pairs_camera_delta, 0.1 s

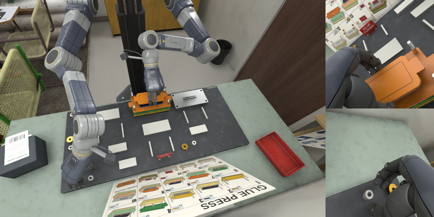R -273 243 543, -5 54 84, -58 67 -46, 31, tips 15 24 124, 23 70 125, 6 70 126, -10 41 66, -21 39 60. L -56 -56 693, -5 55 84, -23 -82 52, 57, tips 15 -10 125, 24 -82 125, 6 -82 125, -10 -42 56, -22 -42 51. Base. Camera 654, 5 -53 -84

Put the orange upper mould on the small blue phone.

R: position x=+0 y=+0 z=-1 rotation rx=+0.0 ry=-0.1 rz=+0.0 thumb thumb_x=+0 thumb_y=+0 thumb_z=+0 index index_x=+0 index_y=+0 index_z=+0 middle middle_x=+0 middle_y=+0 middle_z=+0 ring ring_x=+0 ring_y=+0 ring_z=+0 little little_x=+1 little_y=+0 little_z=+0 | L: position x=-1 y=+6 z=+10 rotation rx=+0.0 ry=-0.1 rz=+0.1 grip=-15 thumb thumb_x=+1 thumb_y=-14 thumb_z=-1 index index_x=+0 index_y=+6 index_z=+0 middle middle_x=-1 middle_y=+8 middle_z=-2 ring ring_x=+0 ring_y=+1 ring_z=+1 little little_x=+0 little_y=+0 little_z=+0
